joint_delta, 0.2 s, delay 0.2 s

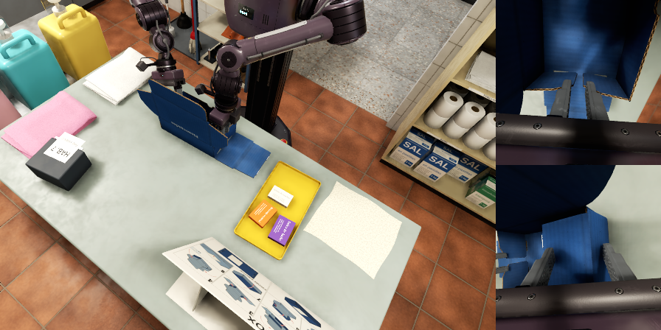R joints 97 55 -104 119 -44 -12 157, 507 -90 934, 43 43 -79, -1 -87 -49, 65. L joints 120 22 -126 99 -61 22 -107, 501 108 933, 4 -1 -100, -100 2 -4, 19. Torso joints 688. Base. Camera 1046 426 1749, -49 -19 -85, -49 86 9

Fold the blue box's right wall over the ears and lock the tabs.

R549275463458262357649470 L488496492492505496495503 T499 B500500500
